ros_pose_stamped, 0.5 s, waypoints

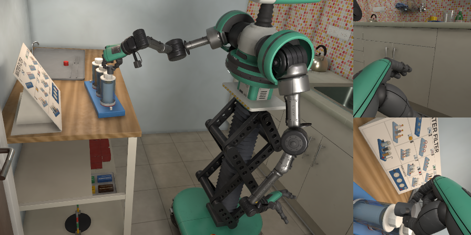R 597 -206 1086, 1 -64 -77, 100 0 1, 10, tips 14 29 124, 15 64 125, 7 45 63, -10 43 56, -22 42 51. L -112 350 651, -77 31 -55, 60 63 -48, 96, tips 15 12 123, 21 -106 124, 4 -106 125, -13 -107 122, -28 -104 102. Base. Camera 735 1065 1532, -31 -83 -47, -95 29 12
right_pose: {position: {x: 0.5975, y: -0.2058, z: 1.0856}, orientation: {x: 0.665, y: 0.665, z: -0.238, w: 0.242}}
right_gripper: {position: 0.0103}
right_thumb: {thumb_x: 0.0144, thumb_y: 0.0293, thumb_z: 0.1238}
right_index: {index_x: 0.0150, index_y: 0.0645, index_z: 0.1253}
right_middle: {middle_x: 0.0065, middle_y: 0.0447, middle_z: 0.0626}
right_ring: {ring_x: -0.0101, ring_y: 0.0427, ring_z: 0.0557}
right_little: {little_x: -0.0219, little_y: 0.0419, little_z: 0.0511}
left_pose: {position: {x: -0.1120, y: 0.3501, z: 0.6514}, orientation: {x: -0.424, y: -0.772, z: 0.054, w: 0.470}}
left_gripper: {position: 0.0960}
left_thumb: {thumb_x: 0.0151, thumb_y: 0.0120, thumb_z: 0.1231}
left_index: {index_x: 0.0211, index_y: -0.1057, index_z: 0.1242}
left_middle: {middle_x: 0.0040, middle_y: -0.1062, middle_z: 0.1253}
left_ring: {ring_x: -0.0125, ring_y: -0.1069, ring_z: 0.1215}
left_little: {little_x: -0.0281, little_y: -0.1044, little_z: 0.1022}
base: {forward: 0.0000, left: 0.0000, turn_left: 0.000}

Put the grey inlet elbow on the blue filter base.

right_pose: {position: {x: 0.5913, y: -0.2019, z: 0.9553}, orientation: {x: 0.774, y: 0.533, z: -0.280, w: 0.194}}
right_gripper: {position: 0.0000}
right_thumb: {thumb_x: 0.0195, thumb_y: 0.0693, thumb_z: 0.1038}
right_index: {index_x: 0.0243, index_y: 0.0222, index_z: 0.1013}
right_middle: {middle_x: 0.0065, middle_y: 0.0447, middle_z: 0.0625}
right_ring: {ring_x: -0.0104, ring_y: 0.0421, ring_z: 0.0562}
right_little: {little_x: -0.0215, little_y: 0.0419, little_z: 0.0511}
left_pose: {position: {x: -0.1118, y: 0.3499, z: 0.6515}, orientation: {x: -0.424, y: -0.772, z: 0.054, w: 0.470}}
base: {forward: 0.0000, left: -0.0001, turn_left: 0.000}
